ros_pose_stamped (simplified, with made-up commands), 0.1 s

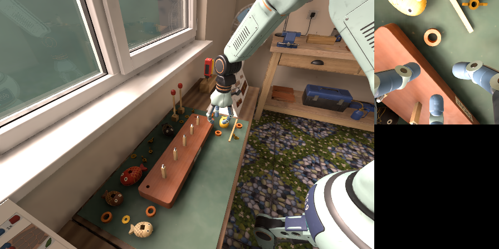R 416 -259 125, 4 -2 -100, -40 92 -3, 43, tips 0 -30 146, 26 15 147, -26 15 147. Base. Camera 291 363 592, 32 -71 -63, -92 -40 -1
pose: {position: {x: 0.4156, y: -0.2594, z: 0.1251}, orientation: {x: -0.205, y: 0.978, z: -0.012, w: 0.019}}
gripper: {position: 0.0430}
thumb: {thumb_x: 0.0000, thumb_y: -0.0295, thumb_z: 0.1464}
index: {index_x: 0.0255, index_y: 0.0147, index_z: 0.1467}
middle: {middle_x: -0.0255, middle_y: 0.0147, middle_z: 0.1467}
base: {forward: 0.0000, left: 0.0000, turn_left: 0.000}

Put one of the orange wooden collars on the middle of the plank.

pose: {position: {x: 0.4119, y: -0.2725, z: 0.1041}, orientation: {x: -0.222, y: 0.975, z: -0.015, w: 0.022}}
gripper: {position: 0.0436}
thumb: {thumb_x: 0.0000, thumb_y: -0.0297, thumb_z: 0.1464}
index: {index_x: 0.0259, index_y: 0.0152, index_z: 0.1461}
middle: {middle_x: -0.0259, middle_y: 0.0152, middle_z: 0.1461}
